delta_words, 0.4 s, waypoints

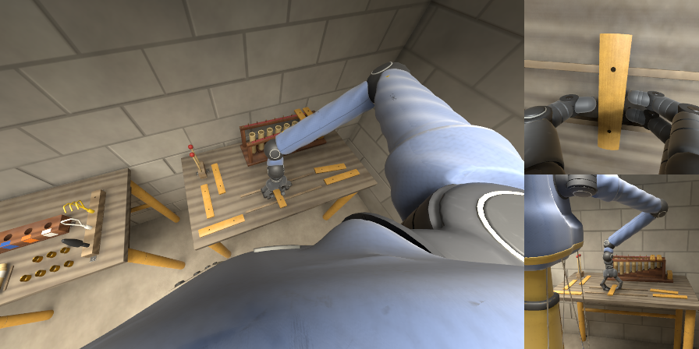R 84 915 437, 9 99 4, -94 10 -34, 46, tips 0 -35 158, 15 33 160, -15 34 160. Base. Head -16 58. Camera 929, 0 85 52, 100 0 0

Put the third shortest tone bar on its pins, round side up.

R right 1 away 1 close 8t500504500i500495500m500495500 B500500500
